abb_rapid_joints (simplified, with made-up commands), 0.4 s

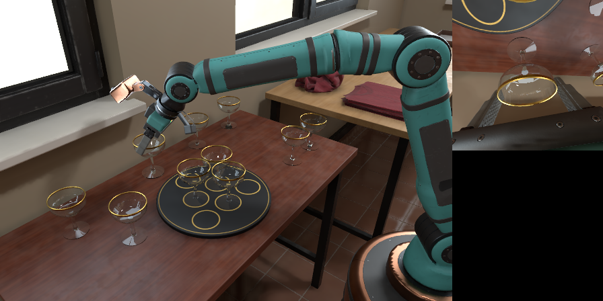R joints -44 18 84 -8 46 16, 718 606 927, 45 29 -85, -54 84 0, 89. Camera -98 1020 1428, 65 -56 -52, -66 -75 -1
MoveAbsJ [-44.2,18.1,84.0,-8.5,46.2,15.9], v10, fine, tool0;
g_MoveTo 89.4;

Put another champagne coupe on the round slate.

MoveAbsJ [-45.1,12.1,92.2,-20.4,48.5,38.8], v200, fine, tool0;
g_MoveTo 85.0;
